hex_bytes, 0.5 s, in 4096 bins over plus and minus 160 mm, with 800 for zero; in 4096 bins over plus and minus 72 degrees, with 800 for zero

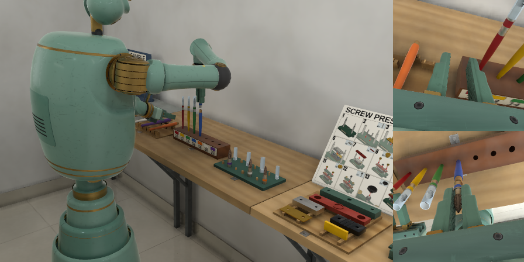R 21 433 1645, 0 100 0, 62 0 -78, 10. L -111 541 1756, 73 37 57, 62 0 -79, 23. Base. Camera 647, 0 33 94, 100 -1 0

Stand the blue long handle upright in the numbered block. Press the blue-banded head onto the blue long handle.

8097FF83D800800800FF2800800800800800800CAC800800800
